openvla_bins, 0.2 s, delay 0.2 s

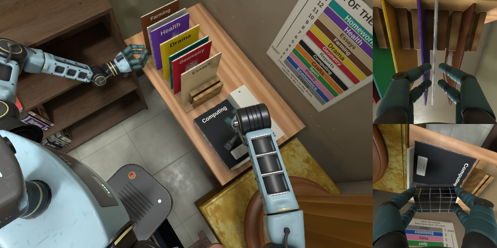R 189 13 738, 15 11 98, -75 -64 18, 67, tips 19 -41 132, 19 42 131, -19 42 131, -19 -41 132. L -185 -313 963, 83 -52 19, -55 -79 27, 13, tips 19 15 131, 19 -14 131, -19 -14 131, -19 14 131. Base. Camera 1724, 3 -31 -95

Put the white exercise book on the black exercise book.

128 128 128 128 128 128 119 128 128 128 128 128 129 128 128 129 128 128 128 142 121 131 131 127 134 30 128 128 128 128 128 128 128 128 128 128 128 128 128 128 128
